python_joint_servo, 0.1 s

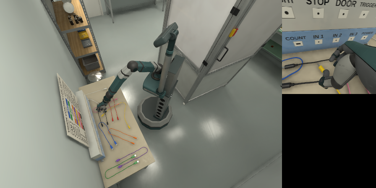R joints -61 52 87 3 52, 367 618 52, -32 41 -86, 92 35 -17, 17, tips 17 25 106, 17 69 108, 7 44 74. Torso joints 621. Base. Camera -254 903 1283, 27 -47 -84, -86 -51 1
arm.servo_j([-1.057, 0.906, 1.515, 0.057, 0.912])
arm.gripper.move(0.017)
arm.move_thumb(0.017, 0.025, 0.106)
arm.move_index(0.017, 0.069, 0.108)
arm.move_middle(0.007, 0.044, 0.074)
torso.move(0.621)
base.move(0.000, 0.000, 0.000)

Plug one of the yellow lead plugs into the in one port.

arm.servo_j([-1.044, 0.907, 1.639, -0.221, 0.941])
arm.move_thumb(0.017, 0.024, 0.107)
